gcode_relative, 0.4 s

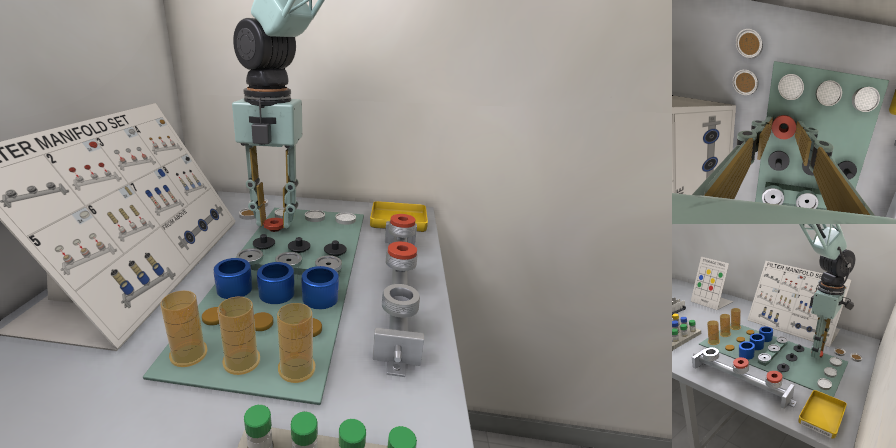R 826 -485 43, 0 0 -100, -100 -1 0, 47. Camera 582 267 389, 13 -90 -43, -99 -15 2

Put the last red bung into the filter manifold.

G91 G1 X-4.3 Y4.3 Z11.6 A0.0 B0.0 C0.0 S42.2
